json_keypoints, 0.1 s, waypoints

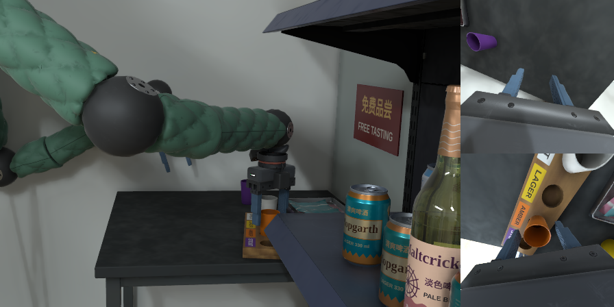R 823 -149 863, 0 0 -100, 92 39 0, 70. L 669 224 917, 30 -4 -95, -95 9 -30, 53. Base. Camera 415 -1288 1228, 26 95 -18, 97 -26 3
{"right": {"points": [823.1, -148.4, 982.8, 781.4, -166.2, 862.9, 864.0, -130.9, 862.6]}, "left": {"points": [633.0, 228.9, 1031.0, 634.0, 227.7, 905.6, 703.7, 220.7, 927.7]}, "base": [0.0, 0.0, 0.000]}

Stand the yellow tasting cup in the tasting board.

{"right": {"points": [823.0, -147.2, 988.0, 781.5, -165.4, 868.2, 864.3, -130.5, 867.9]}, "left": {"points": [633.1, 229.2, 1031.0, 634.0, 228.2, 905.5, 703.7, 221.3, 927.6]}, "base": [0.0, -0.1, -0.001]}
